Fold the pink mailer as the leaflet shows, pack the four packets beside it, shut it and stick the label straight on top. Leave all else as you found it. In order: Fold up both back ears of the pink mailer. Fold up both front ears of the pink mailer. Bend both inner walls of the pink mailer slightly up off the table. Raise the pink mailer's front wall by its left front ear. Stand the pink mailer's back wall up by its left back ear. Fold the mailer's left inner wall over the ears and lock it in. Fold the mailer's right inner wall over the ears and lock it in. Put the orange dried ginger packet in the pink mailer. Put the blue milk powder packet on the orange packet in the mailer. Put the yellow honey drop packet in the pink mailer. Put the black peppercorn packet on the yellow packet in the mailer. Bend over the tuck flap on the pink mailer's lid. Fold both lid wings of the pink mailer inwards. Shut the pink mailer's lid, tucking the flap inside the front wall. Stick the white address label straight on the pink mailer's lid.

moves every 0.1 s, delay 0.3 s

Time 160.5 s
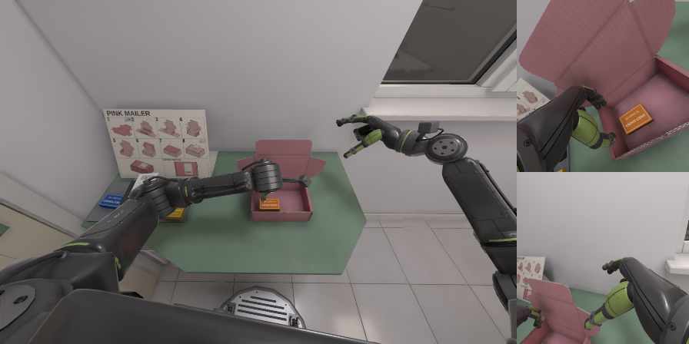C548 R566583359423561522500466594096t515488623i524606624m506606625r490540566l479539560e618589257 L498625340490599501498500400058t515490625i524417625m506417625r490460565l479461559e427593308 E509549

L445495497e444481476
L445497498499502500500e447479471
L444498499e449476466
L444500500500502500500
L445500501
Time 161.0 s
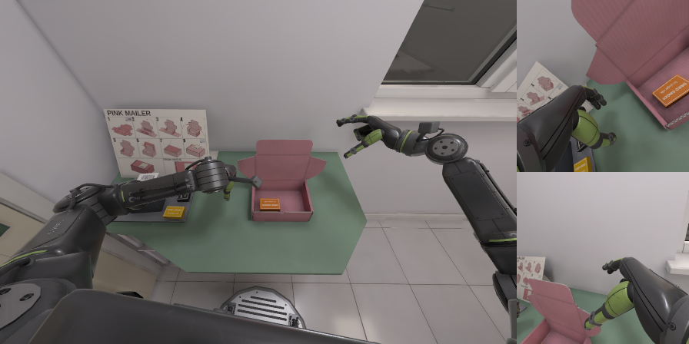C548 R566583360423561522500466594096t515488623i524606624m506606625r490540566l479539560e618589257 L468623339490599501493500400058t515490625i524417625m506417625r490460566l479461559e397585296 E509549

L444501501500501500500
L445501501
L444501502500501500500
L445501502
L445501502500501500500
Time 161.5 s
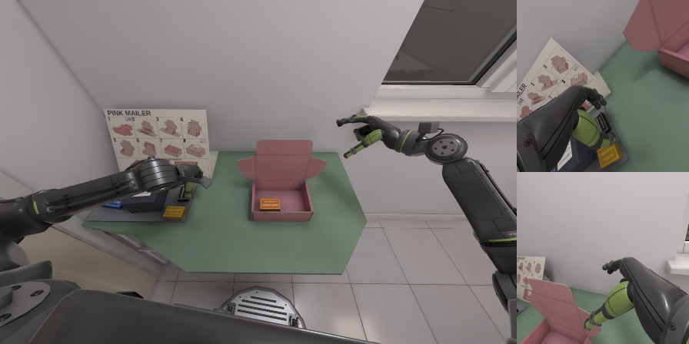C548 R566583360423561522499466594096t515488623i524606624m506606625r490540566l479539560e618589257 L438623339490599501490500400058t515490625i524417625m506417625r490460566l479461559e375568274 E509549

L446501502
L445501502500501500500
L445501501
L445501501501501500500
L445501501500501500500
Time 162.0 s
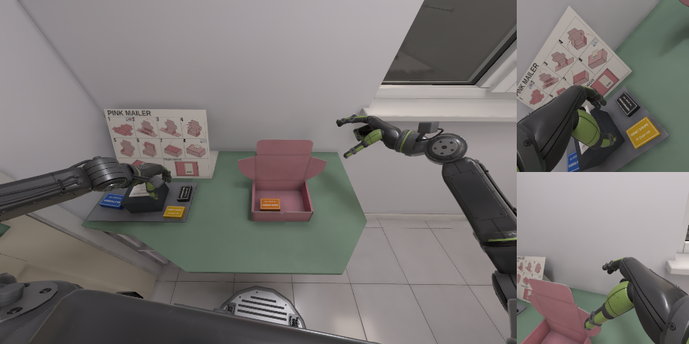C548 R566583360424561522499466594096t515488623i524606624m506606625r490540566l479539560e618589257 L407624341490599501488499401058t515490625i524417625m506417625r490460566l479461559e368549257 E509549

L446501502500501500500e500492492
L446501502e500497496
L446500502500501500500e500499498
L447500501500502500500e499506501
L449502501
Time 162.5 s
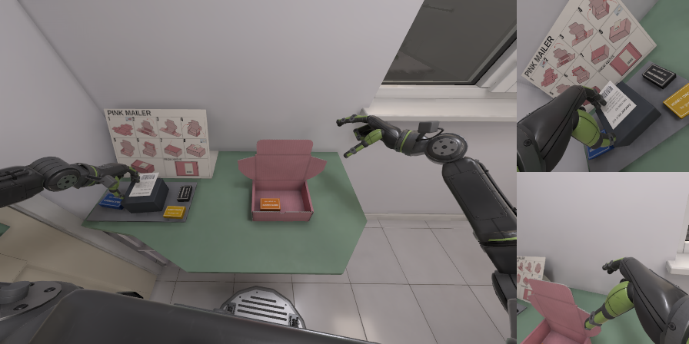C548 R566583360424561522499466594096t515488623i524606624m506606625r490540566l479539560e619589257 L376625342490599501487500401058t515490625i524417625m506417625r490460566l479461559e368542251 E509549

L461500502
L481500500
L495498499
hold
hold
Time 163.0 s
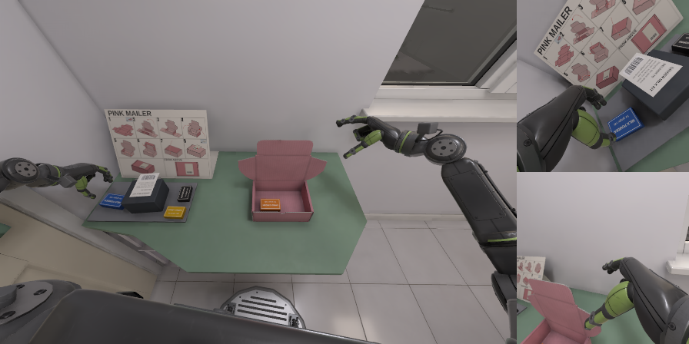C548 R567584360424561522499466594096t515488623i524606624m506606625r490540566l479539560e619589257 L354627343490600501485500401058t515490625i524417625m506417625r490460566l479461559e368546253 E509549

hold
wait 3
L502498498
hold
hold
hold
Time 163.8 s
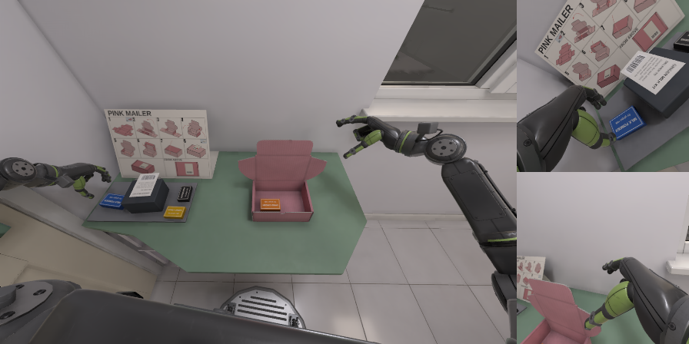C548 R566583360424561522499466594096t515488623i524606624m506606625r490540566l479539560e619589257 L353627343490599501485500401058t515490625i524417625m506417625r490460566l479461559e368546252 E509549

L501510499t500506500i500493500m501493500
L501521500
L501525500i500495500
L501524499
L501523499t500501500
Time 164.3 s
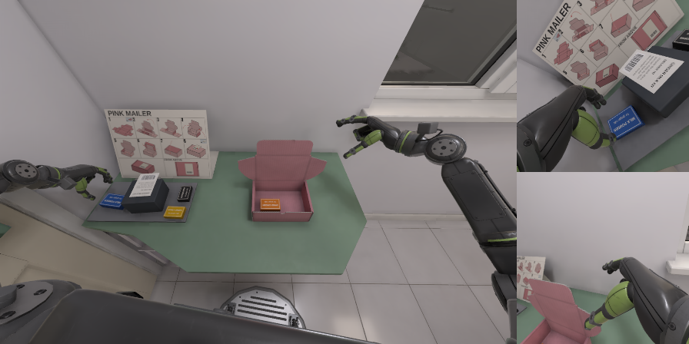C548 R566583360424561522499466594096t515488623i524606624m506606625r490540566l479539560e619589257 L354632343490599501485500401067t515494625i524412625m506412625r490460566l479461559e368548254 E509549

L501522499
L501518499
L501515499500501500500
L501513499
L501510499
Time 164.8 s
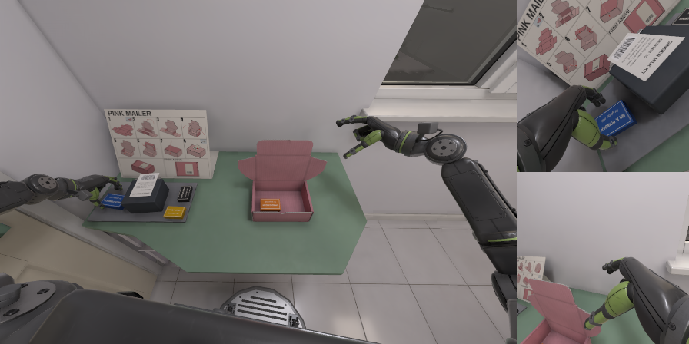C548 R566583360424561522499466594096t515488623i524606624m506606625r490540566l479539560e619589257 L354645343490599501485500401071t515496625i524410625m507410625r490460566l479461559e369554259 E509549

L500505499
hold
hold
L501498499
Lt500496500i500505500m500505500
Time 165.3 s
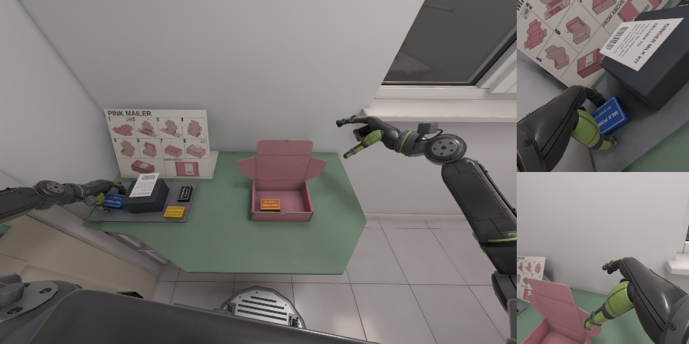C548 R566583360424561522499466594096t515488623i524606624m506606625r490540566l479539560e619589257 L354650343490599501485500401071t515496625i524410625m507410625r490460566l479461559e369557261 E509549

hold
Lt500496500i500505500m500505500
Lt500496500i500505500m500505500
Lt500496500i500505500m500505500
Lt500496500i500505500m500505500
Lt500496500i500505500m500505500
Lt500496500i500505500m500505500
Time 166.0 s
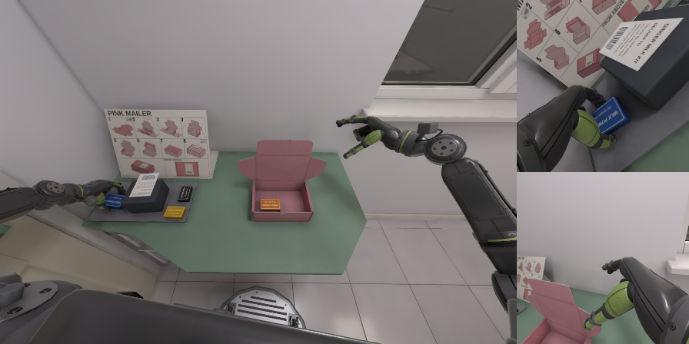C548 R566583360424561522499466594096t515488623i524606624m506606625r490540566l479539560e619589257 L354650343490599501485500401059t515491625i524417625m507417625r490460566l479461559e369557261 E509549

Lt500501500i500499500m500501500
Lt500495500i500502500m500501500r500500499
Lt501489499i499504499m499503499r500500497l500500498
Lt501484498i499507499m499506499
L501495499r500500497l501500497
L501479499t501485498i500509499m500508498r500500497
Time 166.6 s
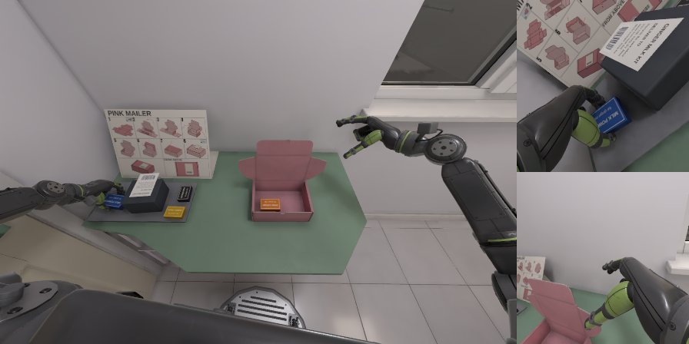C548 R566583360424561522499466594096t515488623i524606624m506606625r490540566l479539560e619589257 L354650343490599501485500401053t515489625i524421626m507421625r490460566l479461559e369557261 E509549

L501461499r500500497l501499498
L501450498r500500497l500500498
L506447498r500500497l500500498
L523461498500499500500
L542479497t500485498r500499497l500499498
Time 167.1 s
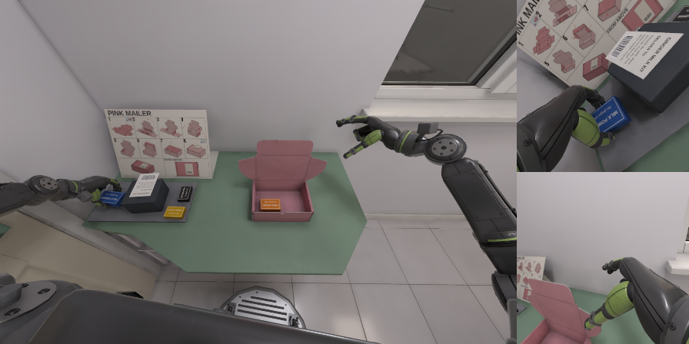C548 R567583360424561522499466594096t515488623i524606624m506606625r490540566l479539560e619589257 L354639343490599501485500401050t515487624i524422625m506422625r490460561l479460555e368549255 E509549

L552491497500499500500
L554496497
L556498497500499500500r499499499l500499498
L556498496500498500500
L556498497
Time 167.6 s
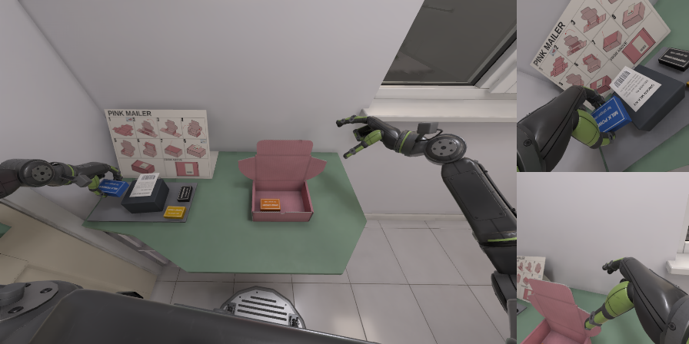C548 R566584360424561522499466594096t515488623i524606624m506606625r490540566l479539560e619589257 L372625342489599501486500401050t515487624i524422625m506422625r490459557l479459552e368542251 E509549

L554498497r500498499
L554498497500499499500
L555498497
L556498497500499500500
L555498496
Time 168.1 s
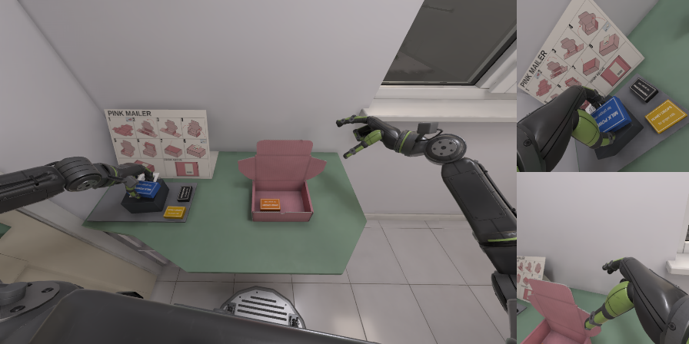C548 R566583360424561522499466594096t515488623i524606624m506606625r490540566l479539560e618589257 L403625341489599501487500401050t514487624i524422625m506422625r490458556l478459551e368549256 E509549

L556498496500499500500
L555499497500498500500
L556499497
L555499496e532537541
L556499496500499500500e538534542
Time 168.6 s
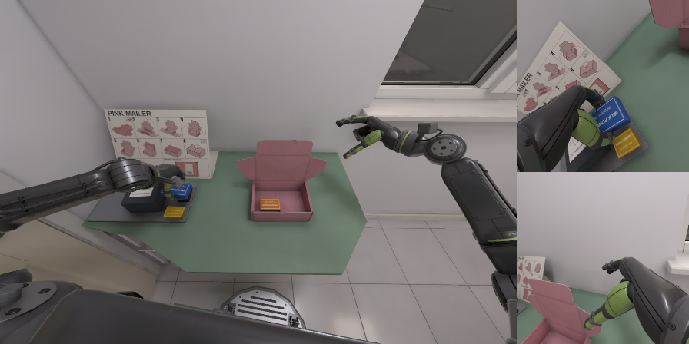C548 R566583360424561522499466594096t515488623i524606624m506606625r490540566l479539560e618589257 L433624340490599501490500401050t514487624i524422625m506422625r490457556l478459551e374568272 E509549

L554499497e543532539
L554500498500498500500e549528537
L554501500
L555502500500498500500
L555503501500498500500
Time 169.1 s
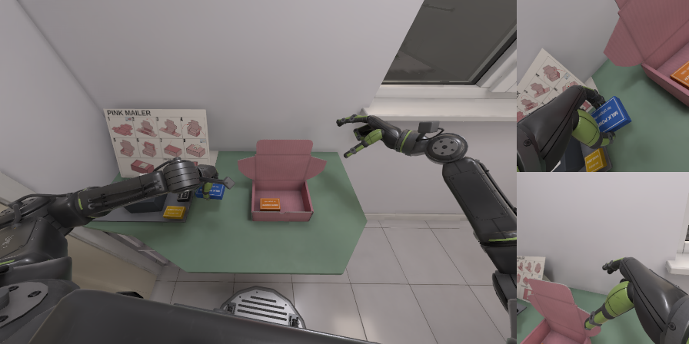C548 R566583360424561522499466594096t515488623i524606624m506606625r490540566l479539560e618589257 L463624338490599500492500400050t514487624i524422625m506422625r490457556l478459551e396586294 E509549

L554503502501497500500
L554504502501497500500e557507518
L554505502500498500500
L550504503500498500500t502485498
L530502501
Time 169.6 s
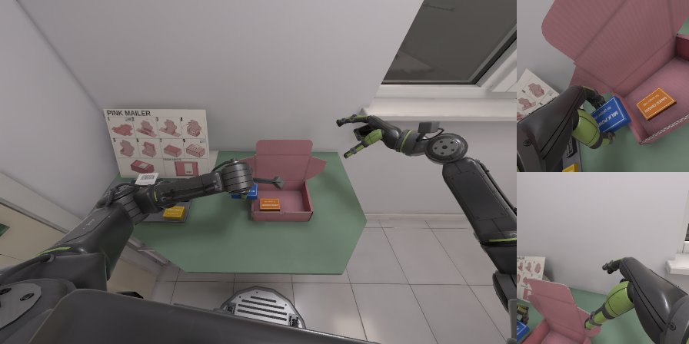C548 R566583360424561522499466594096t515488623i524606624m506606625r490540566l479539560e618589257 L494626339490599500497500400050t514487624i524422625m506422625r490457556l478459551e426595307 E509549

hold
L498499499
hold
hold
hold
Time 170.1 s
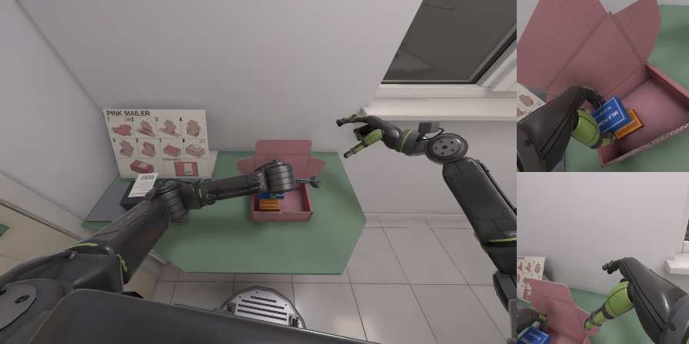C548 R566583359423561522500466594096t515488623i524606624m506606625r490540566l479539560e618588257 L510628341489599500500500400050t515487624i524422625m506422625r490457556l478459551e440596309 E509549

L499499499
L498499500
L497499500
hold
hold
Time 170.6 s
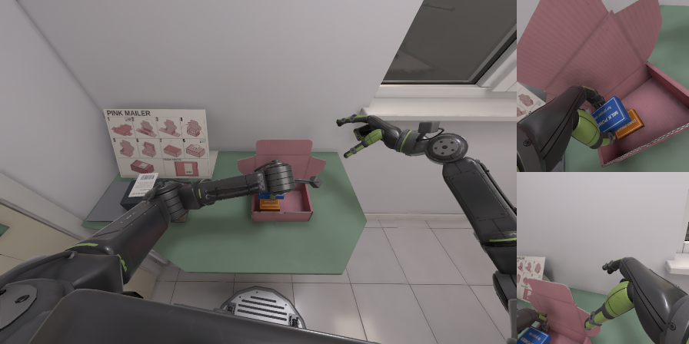C548 R566583360423561522500466594096t515488623i524606624m506606625r490540566l479539560e618589257 L510628341489599500499500400050t515487624i524422625m506422625r490457556l478459551e440596309 E509549

L499499499500499500500
L499508499
L499523499
L499532499
L499532499e497509493
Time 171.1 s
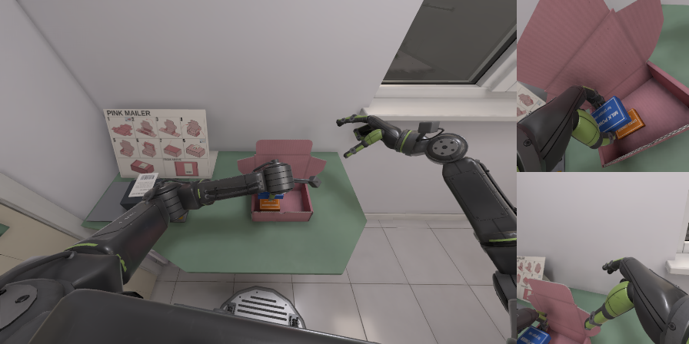C548 R566583359423561522499466594096t515488623i524606624m506606625r490540566l479539560e618589257 L510628341489599500500500400050t515487624i524422625m506422625r490457556l478459551e440596309 E509549

L499526500
L499518500
L499510499
hold
hold
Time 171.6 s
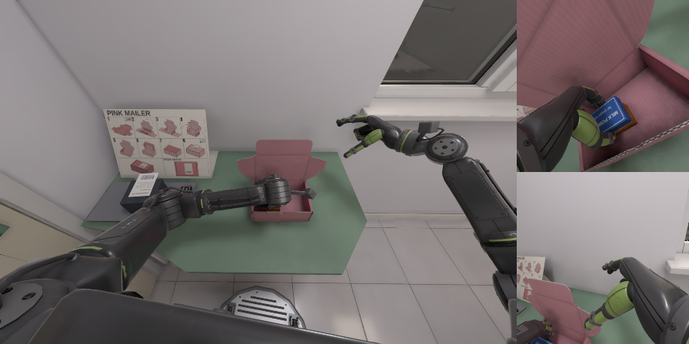C548 R566583360423561522499466594096t515488623i524606624m506606625r490540566l479539560e618589257 L510644341489599500500500400050t515487624i524422625m506422625r490457556l478459551e439601305 E509549

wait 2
Lt500489499i499507499m500506499
Lt500496500i500502500m500502500
Lt500501500i500499500m500499500
Lt500503500i500497500m500497500
Lt500505500i500495500m500495500
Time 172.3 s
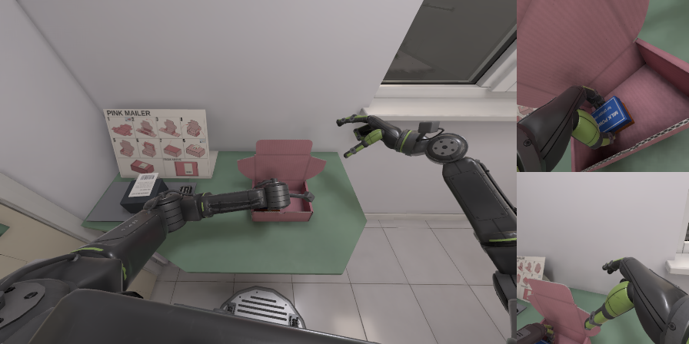C548 R566583360423561522499466594096t515488623i524606624m506606625r490540566l479539560e618589257 L510646341489599500500500400051t515488624i524422625m506422625r490457556l478459551e439602304 E509549

Lt500505500i500493500m500493500r500502504l500500503
Lt500503500i500495500m500495500r500501504l500501503
Lt500501500r500502507l501502506
L499496499t500499500l500501503
L499480499r500500504
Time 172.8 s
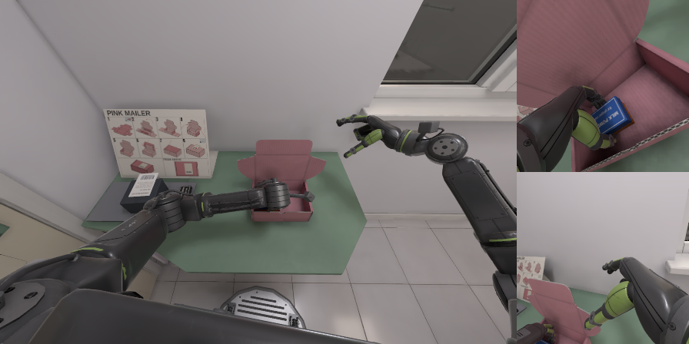C548 R566583360423561522499466594096t515488623i524606624m506606625r490540566l479539560e618589257 L510646341489599500500500400064t515493624i524415625m507415625r490459559l478459553e439602304 E509549

L498462499r500500502l500500502
L494454499r500500502e498483512
L486456498e491483511
L470471498500501500500r500500502l500500502e474489504
L454487497e458495495
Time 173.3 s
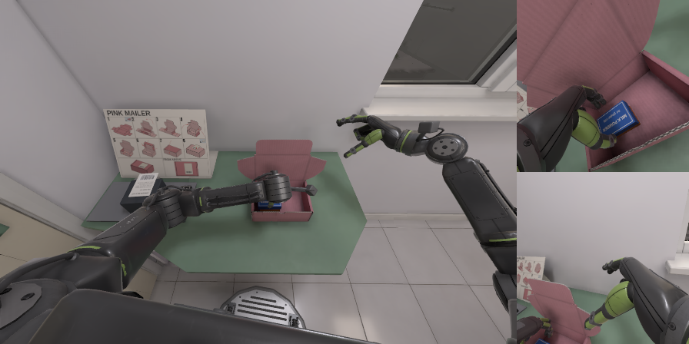C548 R566583360423561522499466594096t515488623i524606624m506606625r490540566l479539560e618589257 L509633341489599500500500400063t515492624i524414625m507414625r490459564l478460557e439598308 E509549

L447494496l501500501e450495489
L447494495500501500500
L448495495
L448496495
L448498495
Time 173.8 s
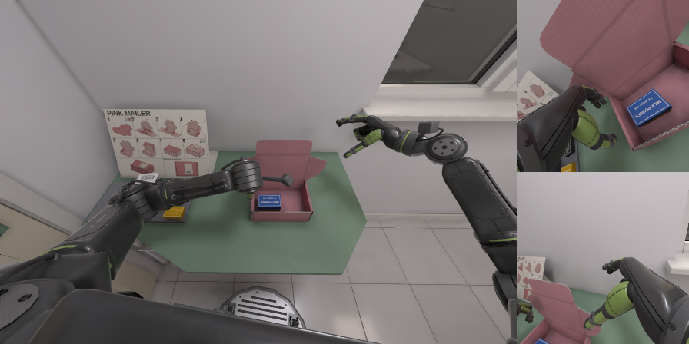C548 R566583359423561522499466594096t515488623i524606624m506606625r490540566l479539560e618589257 L487624339490599500499500400063t515492624i524414625m507414625r490459566l479460559e417593304 E509549

L449499495500501500500e450479471
L448501494
L448502493
L449502493500501500500
L450503493
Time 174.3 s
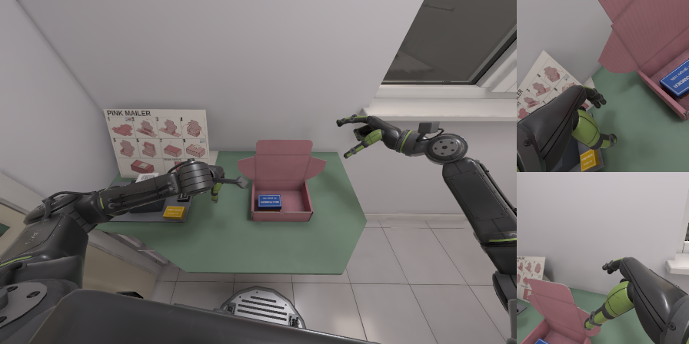C548 R566583360423561522499466594096t515488623i524606624m506606625r490540566l479539560e618589257 L458623337490599501498500400063t515492624i524414625m507414625r490459566l479460559e389584289 E509549

L449504492
L449503493
L450503493500501500500
L455503493
L472501495
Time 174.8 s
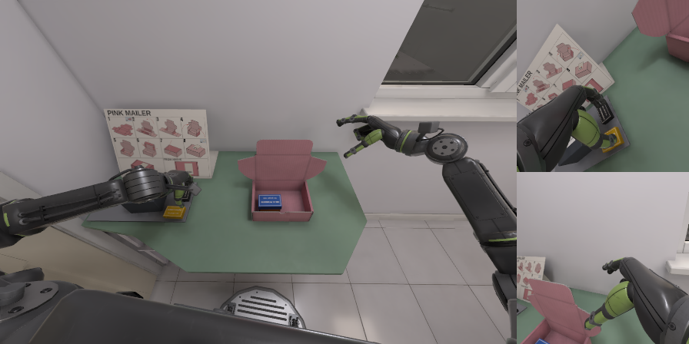C548 R566583360424561522499466594096t515488623i524606624m506606625r490540566l479539560e618589257 L430625333489599501496500400063t515492624i524414625m507414625r490459566l479460559e371563266 E509549

L488500498
hold
hold
hold
hold
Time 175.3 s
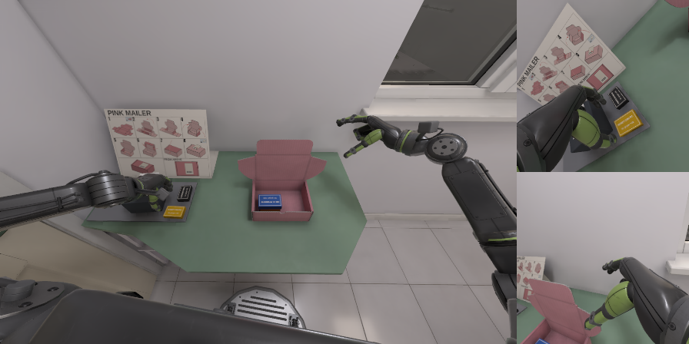C548 R566583360424561522499466594096t515488623i524606624m506606625r490540566l479539560e618589257 L417626331490599501495500400063t515492624i524414625m507414625r490459566l479460559e368550258 E509549

hold
hold
L501498499
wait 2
L500499498
hold
L500502499t500499500i500501500m500501500
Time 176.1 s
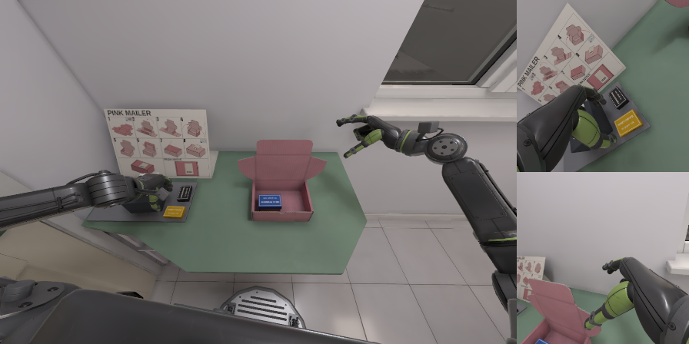C548 R566583360424561522499466594096t515488623i524606624m506606625r490540566l479539560e618589257 L417626331490599501495500400063t515492624i524414625m507414625r490459566l479460559e368550258 E509549

L501519499t500494500i500503500m500503500r500500498l500500499
L502536498t500499500i500501500m500501500r500501500l500501500
L503543498
L502540498r500500501
L501532498
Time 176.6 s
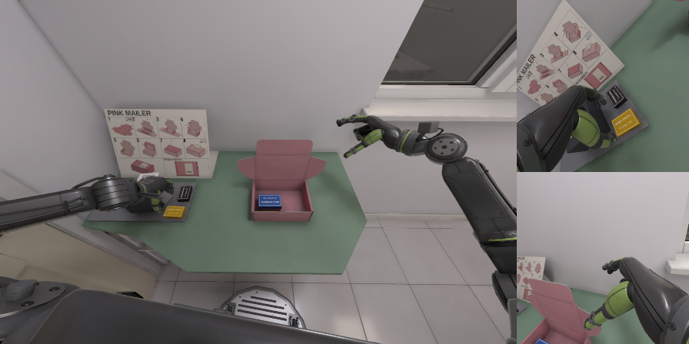C548 R566583360424561522499466594096t515488623i524606624m506606625r490540566l479539560e618589257 L418634331490599501495500400058t515489624i524416625m506416625r490460565l479461559e369554260 E509549

L501522499
L501511499
hold
Lm500498501
hold
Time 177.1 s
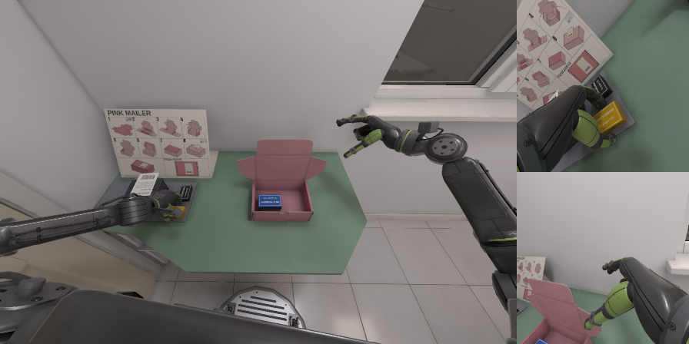C548 R566583360424561522499466594096t515488623i524606624m506606625r490540566l479539560e618589257 L418649331489599502495502400060t515491624i524416625m506416624r490460566l479461559e370564263 E509549

Lt500495500i500505500m500504501
hold
Lt500495500i500505500m500504500
Lt500496500i500505500m501505500
Lt500496500i500505500
Lt500496500i500505500
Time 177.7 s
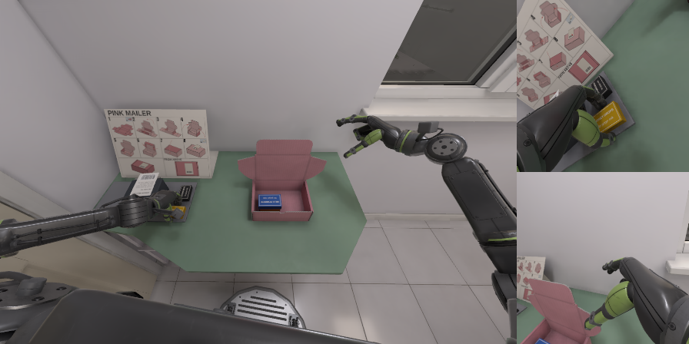C548 R566583360424561522499466594096t515488623i524606624m506606625r490540566l479539560e618589258 L418649331489599503495502400054t515487624i524420625m506417625r490460566l479461559e370564263 E509549

Lt500496500i500505500m500504500
Lt500496500i500505500m500504500
Lt500501500i499500500
Lt500496499i499502499m500502500r500500499
Lt501490499i499505499m500504500r500500497l500499498
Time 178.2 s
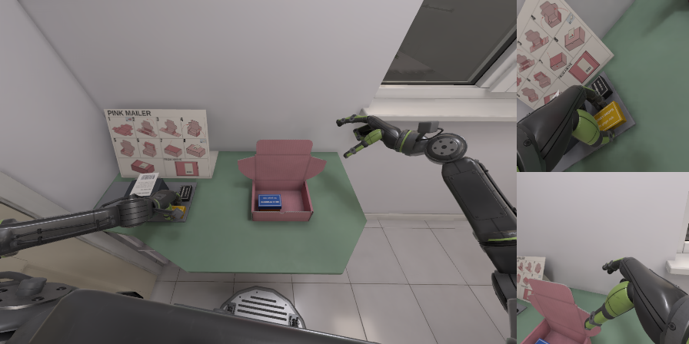C548 R566583360424561522499466594096t515488623i524606624m506606625r490540566l479539560e618589257 L418649331489599503495503400046t515483625i524426626m506419625r490460566l479461559e370564263 E509549

Lt501485497i500508498m500506499l501500497
L499501497i500508499r500500497l501499497
L499486497i499510498m500507499r500500497l501499498
L499467498t502488498i498512498m500504500r500500497l500500498
L502452499r500500497l500500498
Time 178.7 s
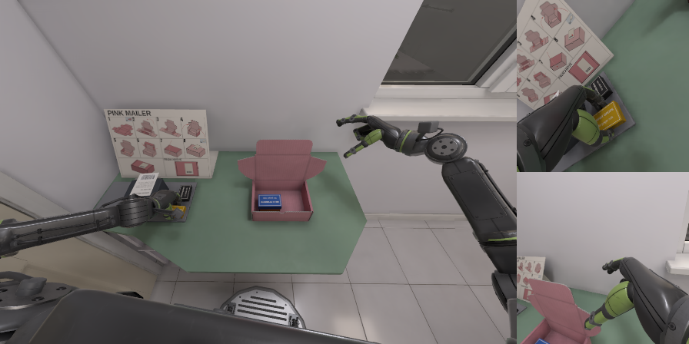C548 R566583360423561522499466594096t515488623i524606624m506606625r490540566l479539560e618589257 L418649331489599503495502400042t514480624i524425625m506422624r490460564l479461557e370563263 E509549

L508449499t502487498m500502500r500500497l500500498
L523459501
L538472504r500499497l500499498
L548486507e516542535
L552494508499499500500e523547543
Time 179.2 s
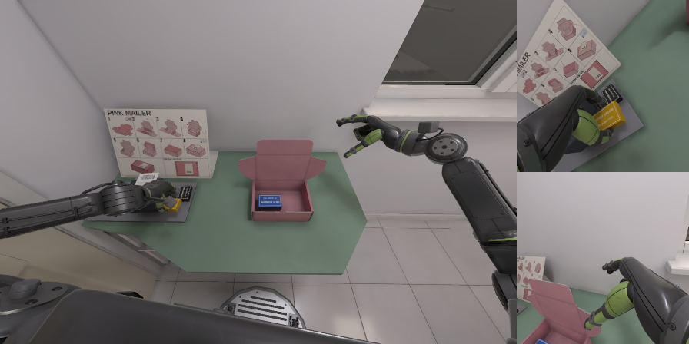C548 R566583360424561522499466594096t515488623i524606624m506606625r490540566l479539560e619589257 L421629331489599501496501400041t514481624i524426625m506424625r490460560l479460554e369555261 E509549

L553497507r499499499l500499499
L552498506
L552498506501499500500
L553499505r500499499
L553500505
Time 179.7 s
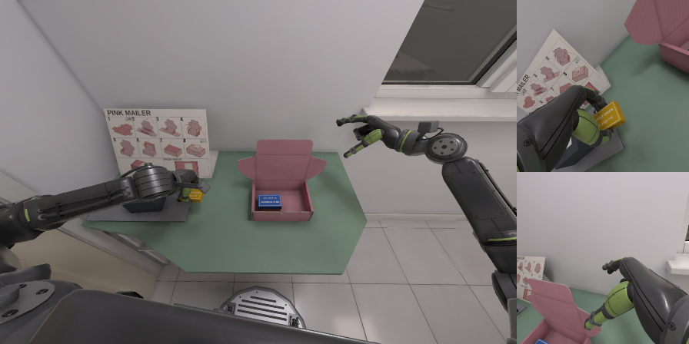C548 R566583360424561521499466594096t515488623i524606624m506606625r490540566l479539560e618589257 L447624335490599500496499400041t514481624i524426625m506424625r490459557l478459552e383579282 E509549

L552500505e551519532
L552500504500499500500e552513529
L553501502e554511525
L552502502
L552502502
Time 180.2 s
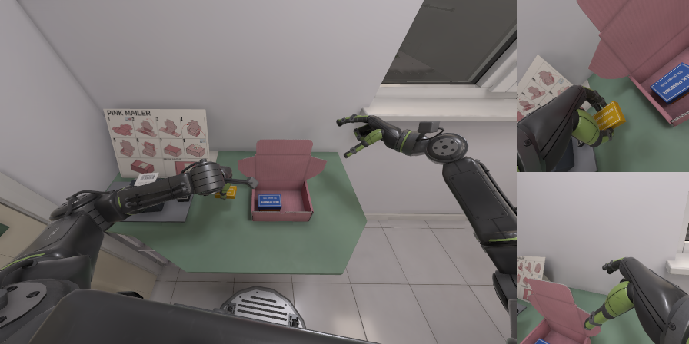C548 R566583360424561522499466594096t515488623i524606624m506606625r490540566l479539560e618588257 L476624338490599500498500400041t514481624i524426625m506424625r490458556l478458551e410592301 E509549

L551502502
L552502502501499500500
L551503502e551498506
L551502502e550494504
L551502502500499499500e550493501
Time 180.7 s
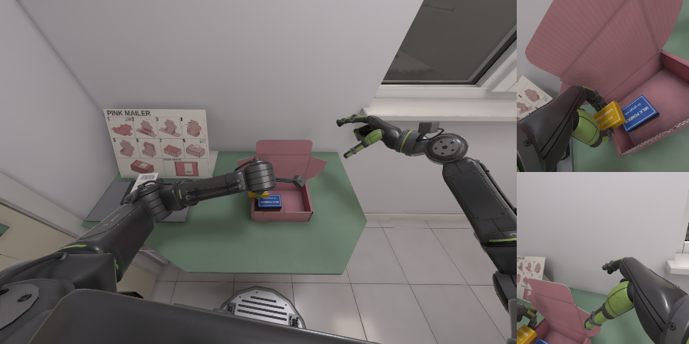C548 R566583359423561522499466594096t515488623i524606624m506606625r490540566l479539560e618589257 L505626340489599500499500400041t514481624i524426625m506424625r490458556l478458551e439596309 E509549

L548502502e546490500
L529501500e528491500
L508498500
hold
L497499499
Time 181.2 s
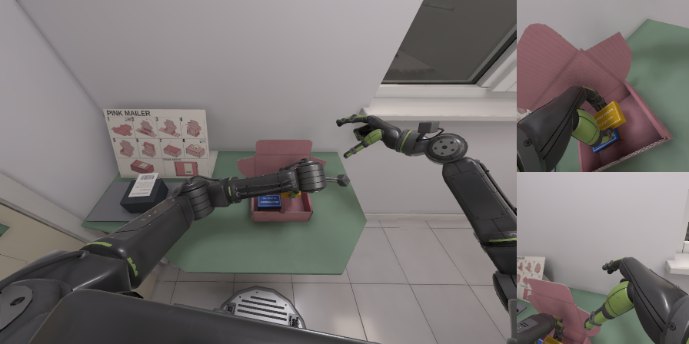C548 R566583359423561522500466594096t515488623i524606624m506606625r490540566l479539560e618588257 L532628341489599500500500400041t514481624i524426625m506424625r490458556l478458551e462592310 E509549

hold
hold
hold
L498500500
hold
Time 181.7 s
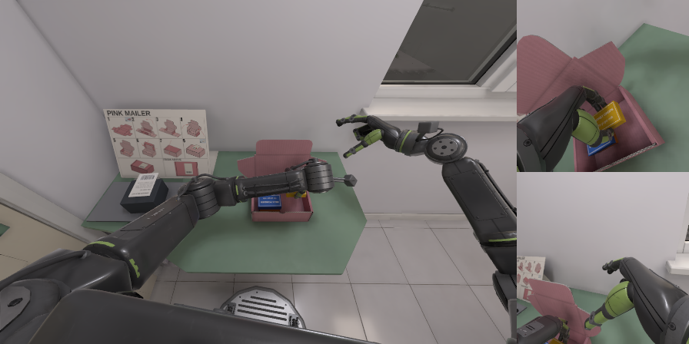C548 R566583359424561522499466594096t515488623i524606624m506606625r490540566l479539560e618589257 L533628342489599500500500400041t514481624i524426625m506424625r490458556l478458551e462592310 E509549

hold
L499498499
hold
L499510499
L499530499
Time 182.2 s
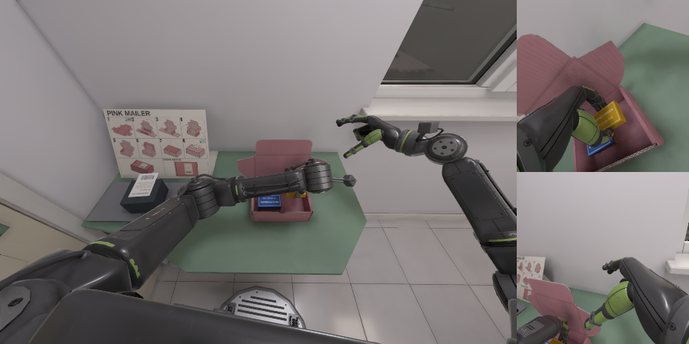C548 R566583359423561522499466594096t515488623i524606624m506606625r490540566l479539560e618589257 L533628342489599500500500400041t514481624i524426625m506424625r490458556l478458551e462592310 E509549

L499542499t503486498r500499499
L499543499
L500536499e500510492
L500525499
L499514499
